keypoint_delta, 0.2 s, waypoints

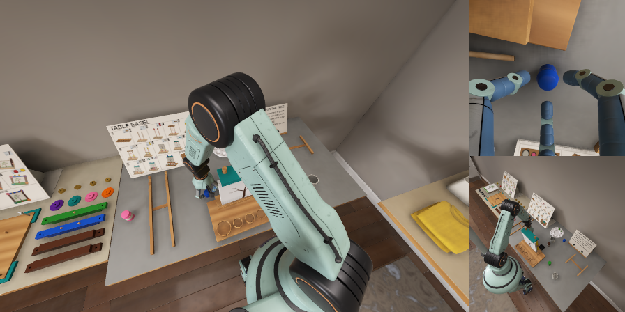R -138 722 337, 1 100 0, -100 1 -4, 49, tips 0 -33 147, 28 16 147, -28 16 147. Base. Head -17 53. Camera 1562, 0 79 61, 100 0 0

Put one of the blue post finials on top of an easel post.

R499537499504501500495501499t500500500i501500499m499500500 B500500500 E505500
